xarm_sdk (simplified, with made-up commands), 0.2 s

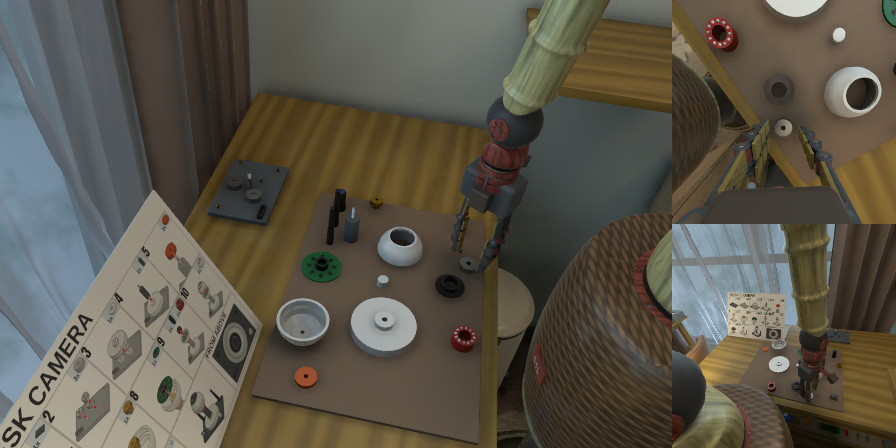R 275 -230 55, 0 0 -100, 78 -63 0, 46. Camera 541 537 829, -2 -72 -69, -100 -4 6
arm.set_servo_cartesian([275.4, -229.5, 54.8, 179.8, -0.1, 51.2])
arm.set_gripper_position(298)

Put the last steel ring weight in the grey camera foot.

arm.set_servo_cartesian([274.8, -226.9, 40.2, 179.9, -0.1, 51.1])
